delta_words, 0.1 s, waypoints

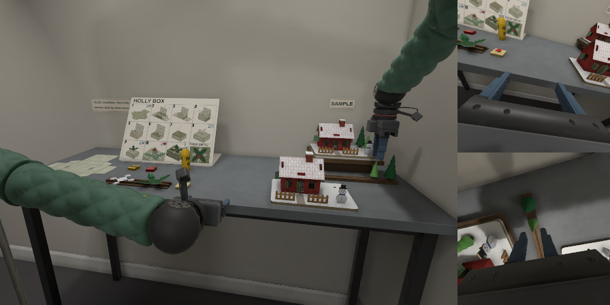R 504 232 788, 0 100 0, -19 0 -98, 28. L -55 297 571, 18 26 95, 98 0 -19, 92. Base. Camera 334, 0 28 96, 100 0 0

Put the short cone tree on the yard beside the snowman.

R right 2 down 34 away 2 tipaway 0 L right 1 away 1 tipaway 0 B500500500
